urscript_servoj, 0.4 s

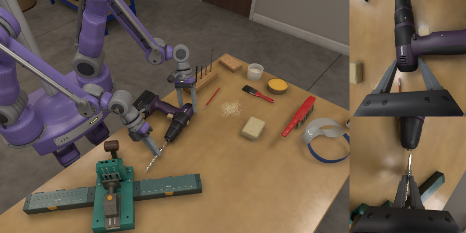R joints -38 22 141 -16 59 117, 421 121 41, 47 13 -87, 84 23 48, 9. L joints 42 19 147 32 79 56, 352 370 33, 40 -26 -88, -90 -26 -34, 56. Torso joints 315. Camera 882 -197 847, -49 45 -74, 71 70 -5
servoj([-0.6675, 0.3876, 2.4560, -0.2841, 1.0309, 2.0477]) # right
rq_move(228) # right
servoj([0.7310, 0.3263, 2.5611, 0.5606, 1.3819, 0.9849]) # left
rq_move(78) # left
set_torso([0.315])

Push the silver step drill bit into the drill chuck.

servoj([-0.6688, 0.3959, 2.4708, -0.2821, 1.0273, 2.0398]) # right
rq_move(255) # right
servoj([0.7289, 0.3272, 2.5563, 0.5552, 1.3871, 0.9886]) # left
rq_move(110) # left
